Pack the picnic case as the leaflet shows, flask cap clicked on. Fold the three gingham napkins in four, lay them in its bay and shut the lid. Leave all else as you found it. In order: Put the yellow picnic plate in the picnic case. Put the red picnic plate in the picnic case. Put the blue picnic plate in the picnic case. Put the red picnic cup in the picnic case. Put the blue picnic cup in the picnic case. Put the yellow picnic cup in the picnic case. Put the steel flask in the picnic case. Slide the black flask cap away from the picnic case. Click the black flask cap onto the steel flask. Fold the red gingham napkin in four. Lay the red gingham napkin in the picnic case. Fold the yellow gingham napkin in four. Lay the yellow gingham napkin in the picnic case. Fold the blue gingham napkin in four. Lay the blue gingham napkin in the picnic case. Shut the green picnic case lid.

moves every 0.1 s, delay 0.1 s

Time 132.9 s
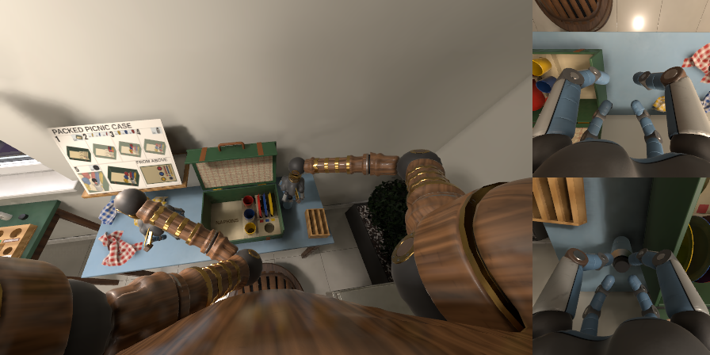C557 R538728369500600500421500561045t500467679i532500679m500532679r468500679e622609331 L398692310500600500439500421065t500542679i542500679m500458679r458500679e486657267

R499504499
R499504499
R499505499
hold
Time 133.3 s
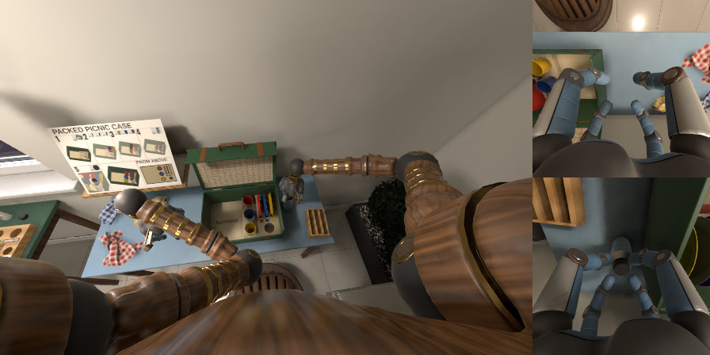C557 R538730369500600500421500561045t500467679i532500679m500532679r468500679e621610331 L398692310500600500439500421065t500542679i542500679m500458679r458500679e486657267

hold
Rt500502500i498500500m500498500r501500500
Rt500508500i493500500m500493500r507500500
Rt500513500i487500500m500488500r512500500
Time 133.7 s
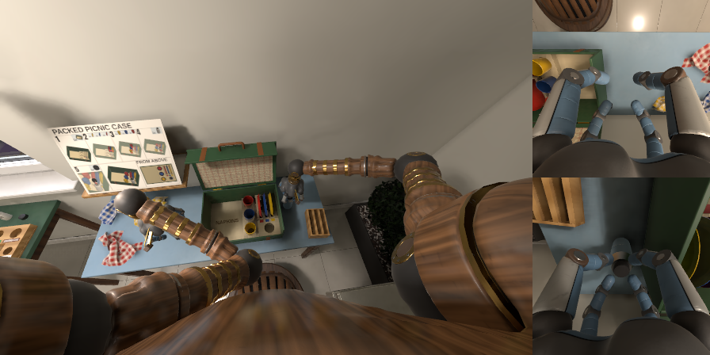C557 R537731369500600500421500561043t500468679i531500679m500531679r468500679e621611331 L398692310500600500439500421065t500542679i542500679m500458679r458500679e486657267

Rt500513500i487500500m500487500r513500500
Rt500507499i493500499m500493499r508500499
Rt500507494i489500492m500489492r510500493
Rt500514489i479500485m500479485r520500486
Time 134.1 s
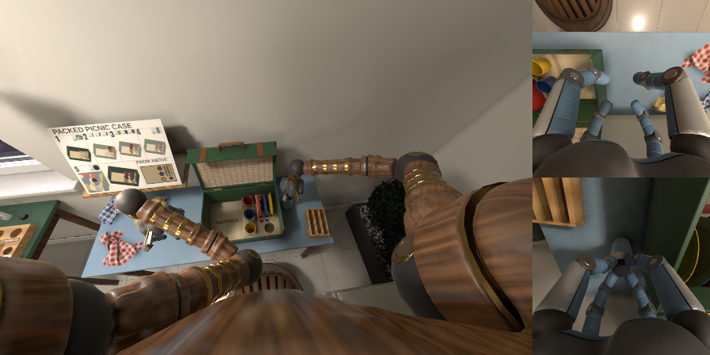C557 R538731369500600500421500561028t500477681i524500681m500524681r476500681e621611331 L398692310500600500439500421065t500542679i542500679m500458679r458500679e486657267

Rt500516489i476500484m500476484r522500485
Rt500513493i481501489m500481489r518500490
R499499498
Re497497503
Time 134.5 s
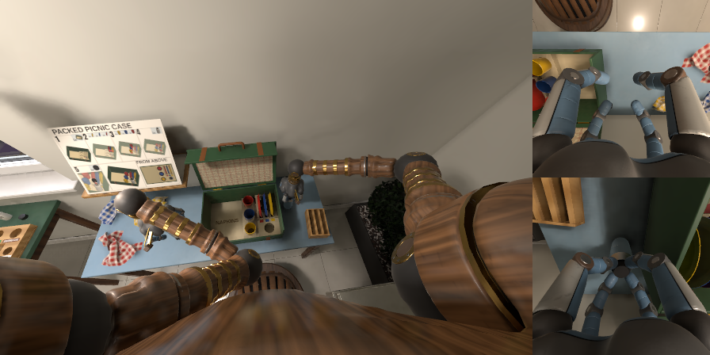C557 R537731369500600500421500561026t500477678i523499678m500523678r477500678e621611331 L398692310500600500439499421065t500542679i542500679m500458679r458500679e485657267

hold
hold
Rt500513493i480501489r518500490
Rt500512493i481501489
hold
